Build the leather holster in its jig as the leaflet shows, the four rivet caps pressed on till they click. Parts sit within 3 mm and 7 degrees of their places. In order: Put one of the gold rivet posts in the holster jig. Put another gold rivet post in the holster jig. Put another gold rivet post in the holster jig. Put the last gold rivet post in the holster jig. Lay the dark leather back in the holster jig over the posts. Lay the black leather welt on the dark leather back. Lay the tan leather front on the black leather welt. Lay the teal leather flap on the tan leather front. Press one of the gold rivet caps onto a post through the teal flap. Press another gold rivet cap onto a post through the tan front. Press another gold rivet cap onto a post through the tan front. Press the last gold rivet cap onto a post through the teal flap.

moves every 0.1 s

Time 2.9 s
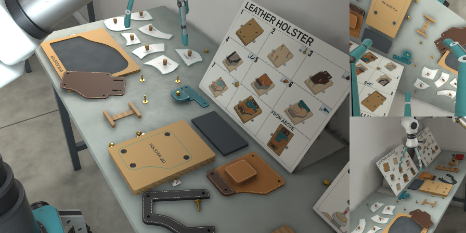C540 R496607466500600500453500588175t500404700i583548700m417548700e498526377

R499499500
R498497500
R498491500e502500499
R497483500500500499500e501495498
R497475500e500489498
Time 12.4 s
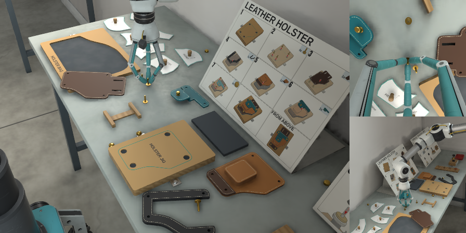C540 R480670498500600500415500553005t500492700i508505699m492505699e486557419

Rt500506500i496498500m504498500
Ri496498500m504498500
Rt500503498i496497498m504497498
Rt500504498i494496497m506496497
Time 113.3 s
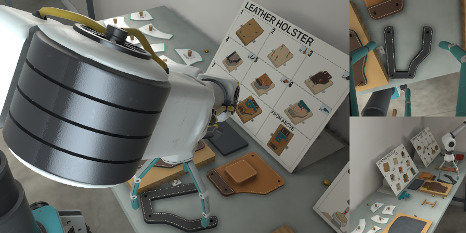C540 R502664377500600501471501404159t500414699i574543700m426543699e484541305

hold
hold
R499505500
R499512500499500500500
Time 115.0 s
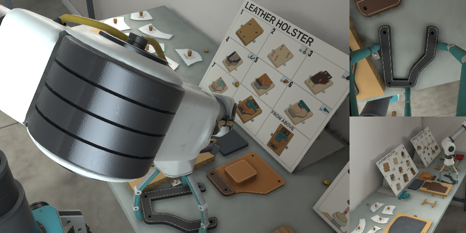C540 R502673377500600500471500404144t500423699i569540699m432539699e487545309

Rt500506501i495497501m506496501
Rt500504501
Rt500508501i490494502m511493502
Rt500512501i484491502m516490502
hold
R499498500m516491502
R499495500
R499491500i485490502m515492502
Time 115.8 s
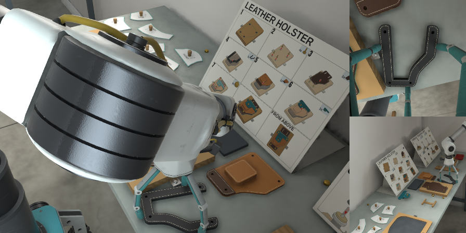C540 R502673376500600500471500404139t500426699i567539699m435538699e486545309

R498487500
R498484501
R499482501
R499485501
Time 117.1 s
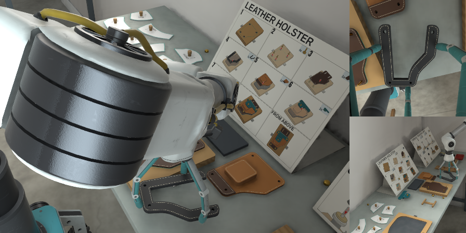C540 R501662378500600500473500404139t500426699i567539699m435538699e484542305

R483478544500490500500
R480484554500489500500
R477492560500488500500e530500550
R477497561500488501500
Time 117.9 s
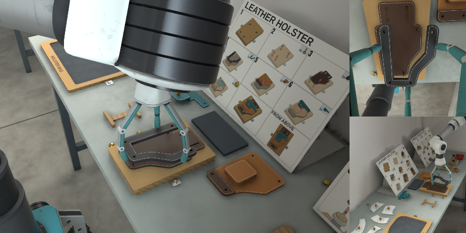C540 R489658411500600499497499400139t500426699i567539699m435538699e500543335

R494504515501497500500
R496504508501498500500
hold
hold
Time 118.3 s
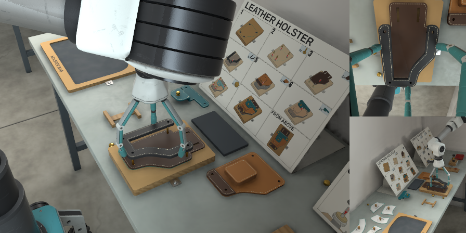C540 R488659415499600500500500400139t500426699i567539699m435538699e501544339

hold
hold
R498504500499500499500
R497509500
R497514500
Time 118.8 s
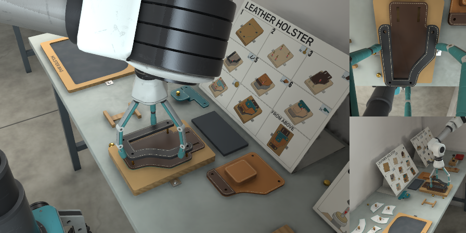C540 R488661415500600499500500400139t500426699i567539699m435538699e501545339

R498515500i486489503m513491502
R498513500
R499510501
R499507501
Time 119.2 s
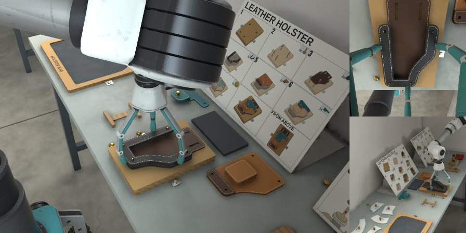C540 R487666415500600499500499400139t500426699i568538700m435538699e501548341

R499504501
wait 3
R498499500t500506501i492495501m506496501
Rt500499500i500500501m500500501
Ri501500500m499500500
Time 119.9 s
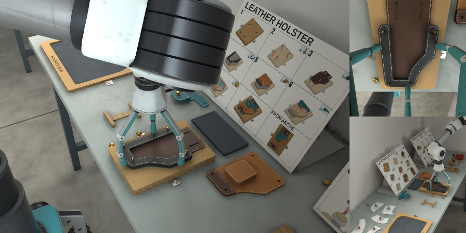C540 R487667415500600499500499400142t500424699i569539700m434539700e501548341

Rt500499500i501501500m499501500
Rt500498500i501501500m498501500
Rt500497500i502501500m498501500
Rt500493500i505503500m495502500
R499499501i503502500
Ri501501500
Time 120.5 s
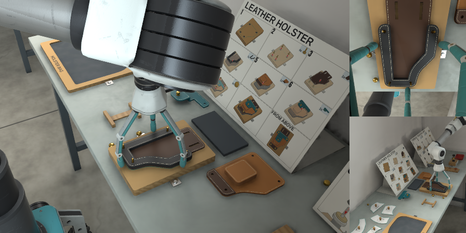C540 R487667415500600499500499400155t500416699i574542700m428541700e501549341

Rt500500501i498499500
R499496500
R499490500t500501500
R505483499t500506500i497498500m505498500
R516477497t500511500i492496500m510495500e498485488
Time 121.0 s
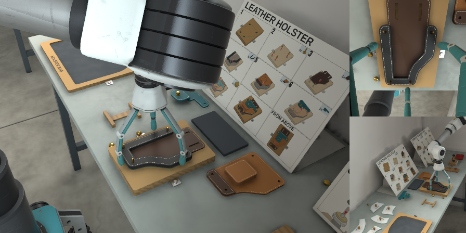C540 R488665415500600499500499400151t500419700i571541700m429541700e501547340

R532478493t500512500i490495500m510494500
R548482489t500511500i490495500m510494500
R558489486t500511500i491494500m510494500
R563494485t500512500i491494500m510494500
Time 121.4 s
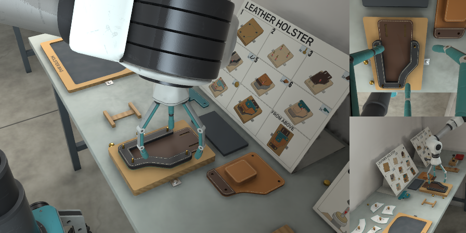C540 R502659412500600499500499400121t500434700i559534700m443533700e500543335

R564497484t500511500i490494500m510494500
R564499484t500512500i490495500m510494500
R563500485t500511500i490495500m510494500
R559502486501500499500t500505500i491495500m504498500e501504503
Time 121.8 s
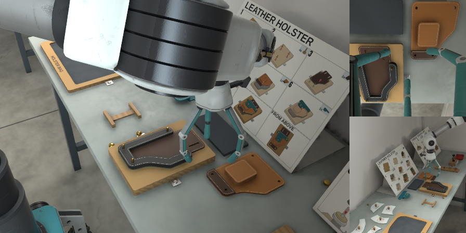C540 R524658407499600499500499400091t500450700i547527700m456525699e499544333

R551504488t500504500i496497500m504498500
R539506491t500501500i500499500m501500500
R526506494t500506499i495497499m507496499
R514507497t500501500i498499500m501499500
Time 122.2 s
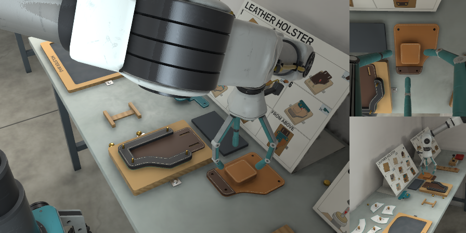C540 R539661403499600500500500400081t500454699i542524700m460523699e500545335

R506505499t500504500i494497500m505497500
Rt500498500i501501500m498501500
hold
hold
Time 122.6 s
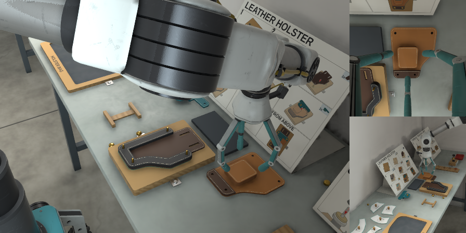C540 R541662403500600500500500400078t500455699i540523699m461523699e500547336

Rm499501500
hold
R499500500
R499505500500499500500
R499512500
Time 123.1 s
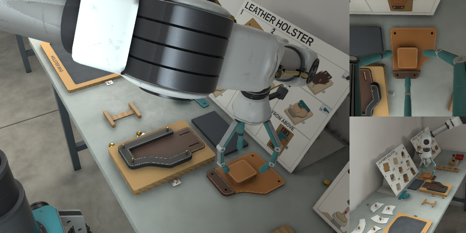C540 R541663403500600500501500400080t500454699i540523699m460523699e500547336

R499519501
R499522501
R499519501
R499513500
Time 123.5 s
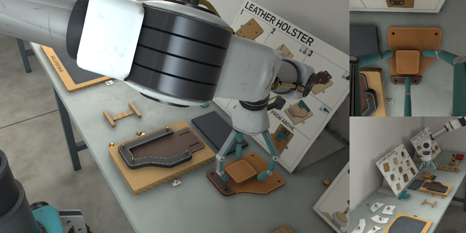C540 R541671403500600500501500400080t500454699i540523699m460523699e500551338

R499506500
hold
Rm500500501
Rt500503500i498499500m502498501
Rt500505500i496497500m504497501
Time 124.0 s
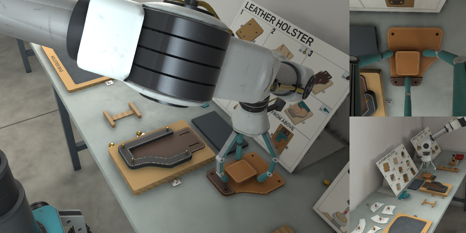C540 R542671403499600500501500400080t500454699i540523699m460524699e500552339

hold
Rt500505500i496498500
Rt500505500i496498500
Rt500505500i496498500m504497500
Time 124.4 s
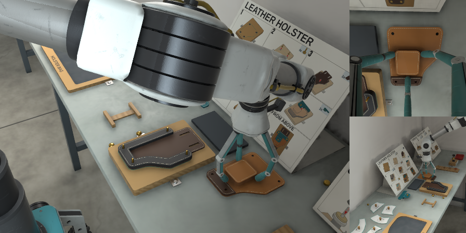C540 R541671403499600500501500400071t500461699i535520699m460523699e500552339

Rt500499500i496498500m500500501
Rt500499500i496498500
Rt500502500i498499500m502498500
Rt500507499i493496499m508495500
Rt500511498i488493497m514492498
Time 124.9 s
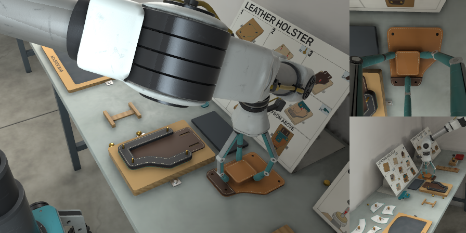C540 R542671403499600500501500400064t500463699i532520699m464521699e500552339

Ri488492497
Rt500511498i487490497m509495498
R498498500t500511499m508495499
R499495500m508496499
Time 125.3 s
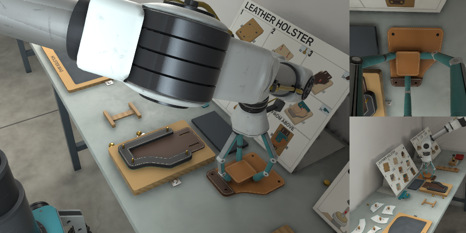C540 R542672403500600500501500400061t500464699i531520699m467519699e500552339

R499491500i489490498
R499487500
R498483500
R498482500i488488497m508495499
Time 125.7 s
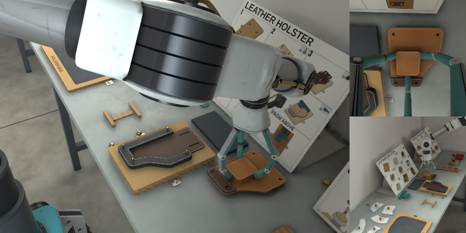C540 R542668403500600500501500400061t500464699i531520699m467520699e500550337

R498484501
R499488501
hold
hold
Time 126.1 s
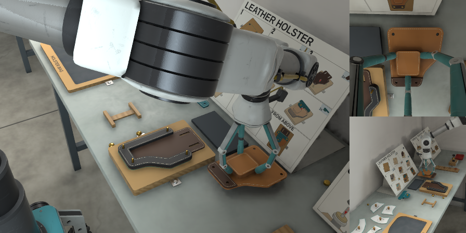C540 R542665403500600500501500400061t500464699i532519699m468520699e500548336

hold
hold
R497492501
R493486502
R482478505i489488497m508496498
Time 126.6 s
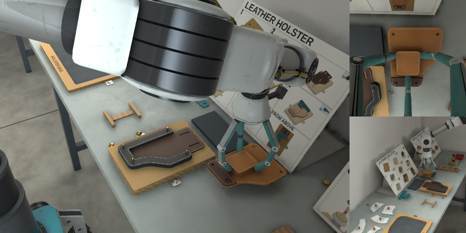C540 R541662403500600500501500400061t500464699i532519699m468520699e500547336

R468476509
R453479514e498485491
R442484517500501500500
R436491519
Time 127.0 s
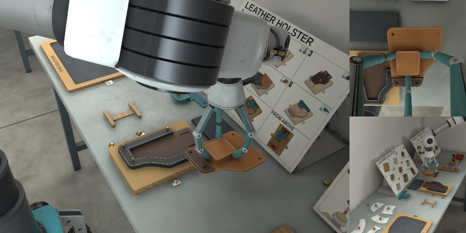C540 R525656408501600501501501400061t500464699i532519699m468520699e499542333

R434495520
R434498520i488490497m506496499
R435499519
R438500518500501500500
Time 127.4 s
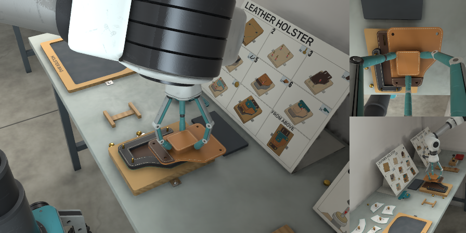C540 R503655414501600500500500400061t500464699i532519699m468520699e500542335

R444501516e505501515
R456502513
R468502510500500501500
R479502507
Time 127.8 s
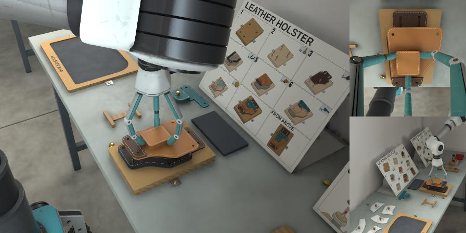C540 R489657419501600501500501400061t500464699i532519699m468520699e502542340

R487503504
R492502502
R496501501
hold
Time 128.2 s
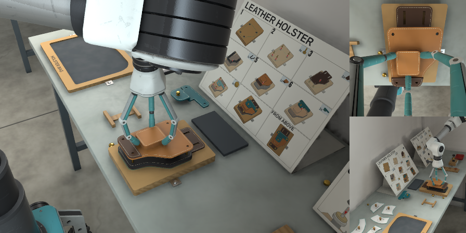C540 R487658419500600501500501400061t500464699i532519699m468520699e502543342

Rt501511498m505496499
hold
hold
R498503500501501499500
R497506500501501498500
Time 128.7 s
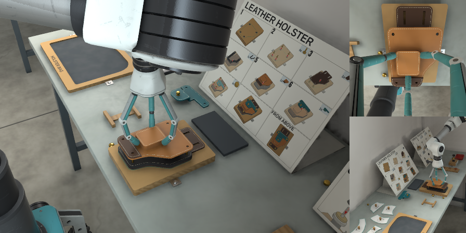C540 R487658419500600501499501400061t500464699i532519699m468520699e502543342

R497510500
R498510501
R499509501
R499507501
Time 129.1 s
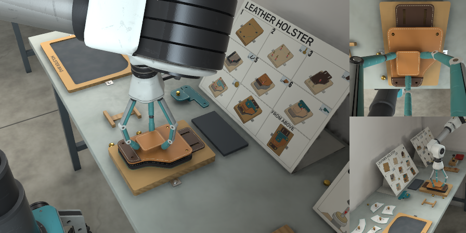C540 R487662419502600501499501400061t500464699i532519699m468520699e502545343

R499505500
hold
R499501500
hold
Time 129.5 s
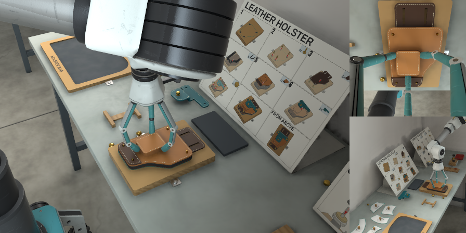C540 R487663419502600501499502400061t500464699i532519699m468520699e502546343

hold
Rt501511498i488489497m506497499
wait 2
Rt500505499i494494499m503498500
Rt500499500i499500500m500499500
Ri501500500m499500500
Rt500499500i501501500m498501500
Rt500498500i502501500
Rt500497500i502501500m497502500
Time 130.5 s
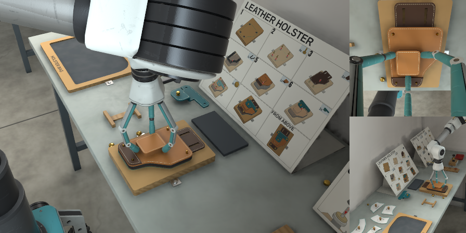C540 R487663419502600501499502400066t500461699i534521700m466521699e502546343

Rt500494500i505502500m496502500
hold
Ri503501500
Rm499500501
R498496501
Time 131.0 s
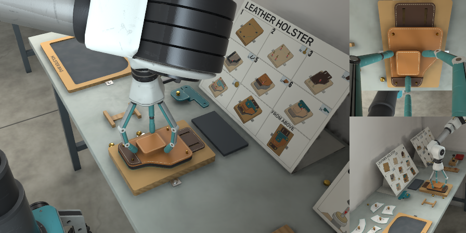C540 R487663419502600502499502400076t500456699i538522700m462523699e502546343

R498490501500501500500
R500484506500504500500t500505500i496497500m504497500
R502480514500509500500
R506482527500514500500t500505500i496497500m504497500
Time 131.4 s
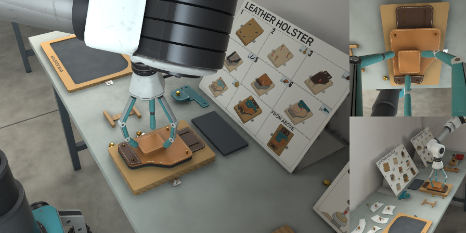C540 R487659421502600502495502400069t500460699i535520700m465521700e502545343

R510486539500519500500t500504499i495497499m505497499e506496529
R513490548500521501500t500501500i499499500m501499500
R513494551500522501500
R513496552500523500500
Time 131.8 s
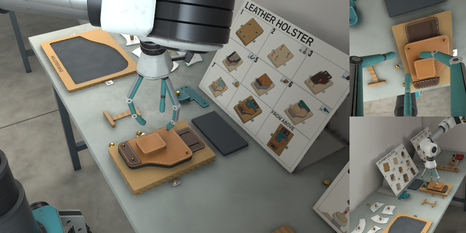C540 R491656435501600501472501404063t500462699i533519699m467519699e504545356

R513498552500523500500
R514498552500523500500
R514499552500523500500
R514499552501523500500
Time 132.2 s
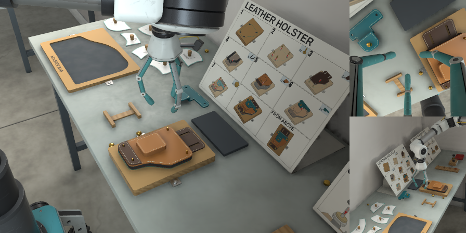C540 R496655453500600500447500415064t500462699i533519700m467519700e504548372

R513501552501523500500
R513503551501523500500
R513506548500522500500
R511508541500519499500
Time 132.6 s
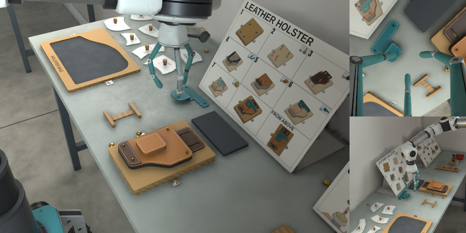C540 R501656470499600500426500433064t500462699i533519700m467519700e501552387

R507510530500515499500
R504510519500510499500
R502509510501507499500
R500507504
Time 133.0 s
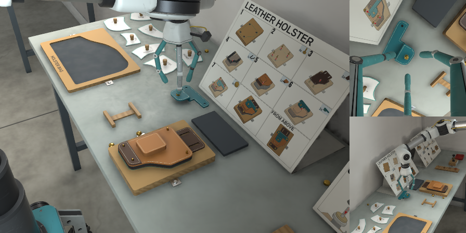C540 R503660479500600499417499445064t500462699i533519700m467519700e498555396

hold
hold
R499499500500500500500
hold
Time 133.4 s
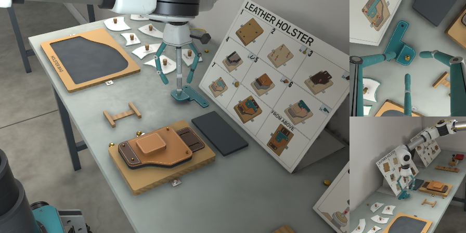C540 R504661479500600500416500446064t500462699i533519700m467519700e498556396

hold
R498505501
R498512501
R498520500
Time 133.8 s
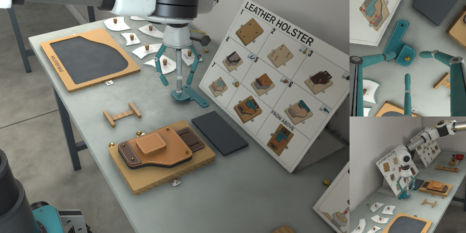C540 R503664479500600500416500446064t500462699i533519700m467519700e497557396

R499523500
R499520500
R499514500
hold
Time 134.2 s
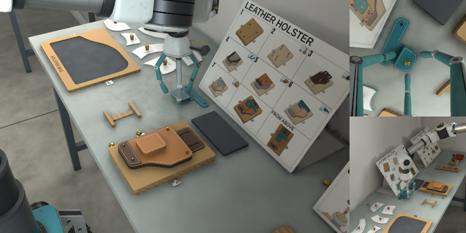C540 R503671479500600500416500446064t500462699i533519700m467519700e496561398

hold
hold
Rt500503500i497499500m503499500
Rt500505500i495498500m504498500
Rm504498500
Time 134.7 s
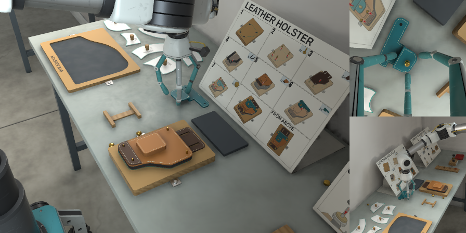C540 R503671479500600500416500446057t500465699i530517700m470518700e495562397

Rt500505500i495497500m504497500
Rt500505500i495497500m504497500
Rt500505500m504497500
Rt500499500i500499500m505498500
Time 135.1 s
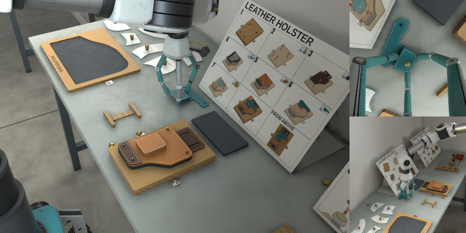C540 R503671479500600500416500446048t500469700i526516700m473515700e495562397

Rt500502499i497498499m503499499
Rt500506499i492495498m507496498
Rt500512497i486492496m510493496
Rm510493497
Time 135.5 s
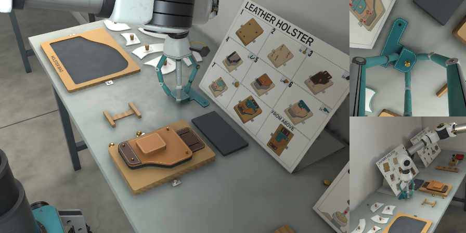C540 R503671479500600500416500446045t500470699i524515699m476514699e495562397

R499497501
R499495501t500510498i489491497m510492497
R499491501
R498487500
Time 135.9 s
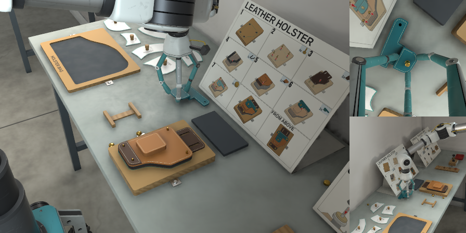C540 R503669479500600500416500446045t500470699i524515699m476514699e496561397

R499484500
R498483500
R498486500
R499489500i490490497m509492497
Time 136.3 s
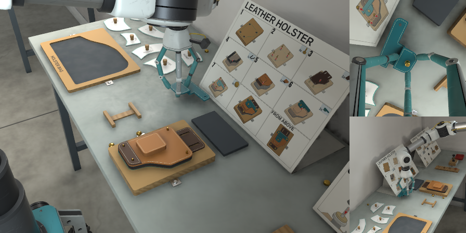C540 R503665479500600500416500446045t500470699i524515699m476514699e497558396

R499493500
hold
hold
hold
R498494499
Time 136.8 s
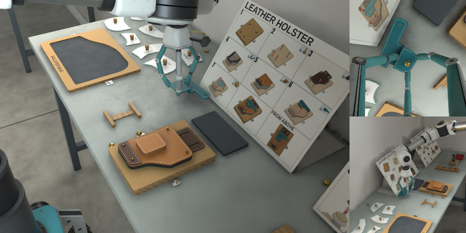C540 R503663479500600500416500446045t500470699i525515699m476514699e497557396

R498488496
R495480486499501500500e508484485
R493477473499502501500m508491498
R489479458499502501500
